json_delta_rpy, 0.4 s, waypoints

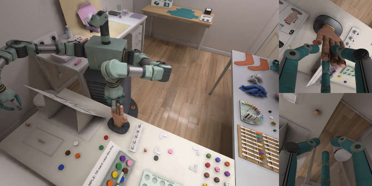R 546 -415 128, -1 0 -100, -26 -97 0, 27, tips 0 -22 147, 19 10 146, -19 11 146. L 478 189 227, 5 -1 -100, -68 73 -4, 30, tips 0 23 146, 20 -12 146, -20 -11 146. Base. Camera 932 369 844, -68 -7 -73, -16 98 6

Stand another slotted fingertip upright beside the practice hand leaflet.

{"right": {"position": {"x": 50.2, "y": 43.0, "z": -61.2}, "rotation": {"roll": 0.1, "pitch": -0.7, "yaw": -5.3}, "thumb": {"thumb_x": 0.0, "thumb_y": -0.2, "thumb_z": 0.1}, "index": {"index_x": 0.3, "index_y": 0.1, "index_z": 0.1}, "middle": {"middle_x": 0.3, "middle_y": 0.3, "middle_z": 0.0}}, "left": {"position": {"x": -0.4, "y": 0.3, "z": 0.1}, "thumb": {"thumb_x": 0.0, "thumb_y": 0.0, "thumb_z": -0.2}, "index": {"index_x": 0.2, "index_y": 0.0, "index_z": 0.0}, "middle": {"middle_x": -0.1, "middle_y": -0.2, "middle_z": 0.0}}}
